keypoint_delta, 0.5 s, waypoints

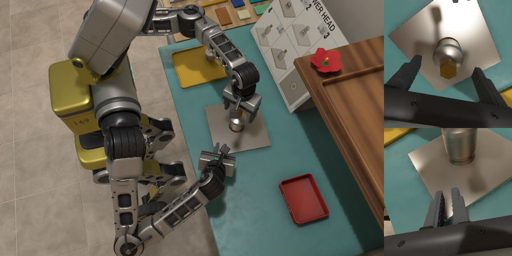R 50 1001 411, 19 56 81, 97 0 -23, 14. L 112 924 503, 0 100 0, -82 0 57, 83. Base. Camera 1034, -4 90 44, 100 5 0

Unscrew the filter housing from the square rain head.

R500507500500500500500500500 L500555499594500545404500458 B500500500
